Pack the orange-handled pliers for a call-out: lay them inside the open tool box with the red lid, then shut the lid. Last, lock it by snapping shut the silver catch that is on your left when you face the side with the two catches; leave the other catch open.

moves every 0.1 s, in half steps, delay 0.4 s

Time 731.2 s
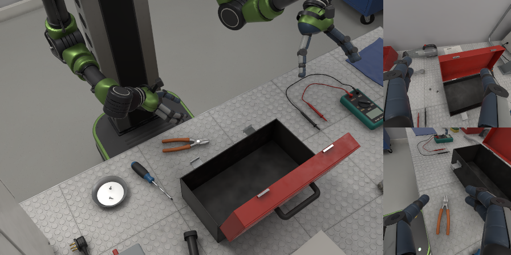C552 R479763475581558508521485404070t500456646i512543647m488543647e387729523 L580693451527557422405504470126t500575645i512426647m488426647e529716539

R500552500e503554497 Le526528480
R500552500e503554497 Le526528480
R498552499e503554497 Le526526480
R498550501e501554498 Le526526480
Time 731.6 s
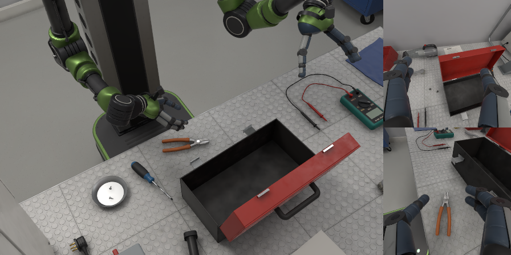C552 R479772475581558508521485404070t500456646i512543647m488543647e387738523 L580693451526557422405504470126t500575645i512426647m488426647e534721536

R498548501e501554498 Le526524480
R498544501e501554498 Le526524480
R498542501e503554497 L498500501e524522480
R498540501e503548497 Le521520483
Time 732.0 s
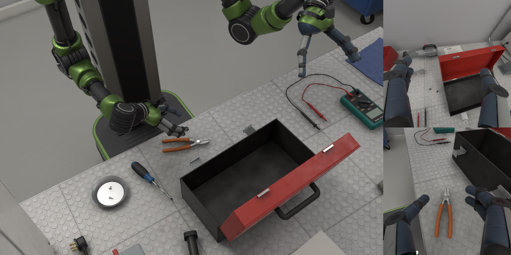C552 R479781475581558508521485404070t500456646i512543647m488543647e387747523 L580692451527557422405504470126t500575645i512426647m488426647e538726532

R499538502e503542497 Le519516484
R499534502e503536497 Le516514486
R499532502e503534497 Le516512488
R498530499e503530497 Le513510489
